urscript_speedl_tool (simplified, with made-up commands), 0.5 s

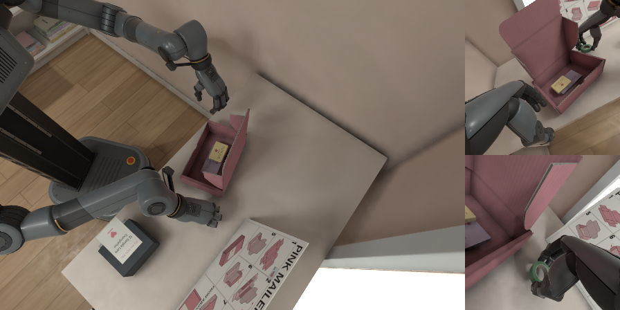R -79 839 149, 1 100 0, 99 -1 -17, 38, tips 17 19 123, 26 73 125, 6 74 125, -14 67 121. L -77 755 498, -23 97 -3, -80 -17 57, 44, tips 17 -16 123, 26 -77 125, 6 -77 125, -15 -77 122. Base. Camera 878, 1 92 38, 100 -1 0

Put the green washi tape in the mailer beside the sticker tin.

right: speedl(in_tool([0.059, -0.151, -0.108, 0.00, 0.01, 0.10]), a=5)
right: rq_move(193)
right: set_thumb([0.000, 0.000, 0.000])
right: set_index([0.000, 0.000, 0.000])
right: set_middle([0.000, 0.000, 0.000])
right: set_ring([0.000, 0.000, 0.000])
left: speedl(in_tool([0.000, 0.000, 0.000, 0.00, 0.00, 0.00]), a=5)
left: rq_move(199)
left: set_thumb([0.000, -0.010, 0.000])
left: set_index([-0.001, 0.011, 0.000])
left: set_middle([0.000, 0.010, 0.000])
left: set_ring([0.001, 0.010, -0.002])
set_base([0.000, 0.000, 0.000])
